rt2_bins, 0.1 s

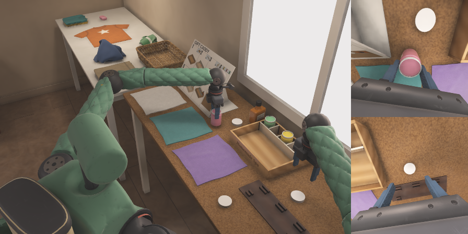R 677 -430 153, 0 0 -100, -40 -92 0, 79. L 872 103 73, 0 0 -100, -62 -78 0, 53. Base. Camera -282 -662 1057, 60 54 -59, 65 -76 -4

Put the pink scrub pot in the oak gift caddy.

0 128 128 128 128 128 128 72 128 128 140 128 128 128 156 128 128 128
